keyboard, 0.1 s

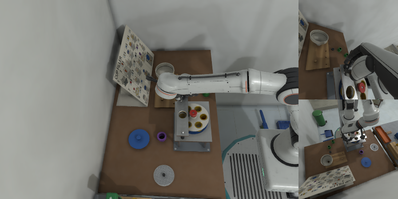R 69 964 631, -1 100 0, 64 0 77, 17, tips 18 49 176, 34 87 177, 8 86 177, -14 61 80, -31 60 73. Base. Camera 1173, -8 84 54, 100 10 0

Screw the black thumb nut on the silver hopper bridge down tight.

> e3 x15
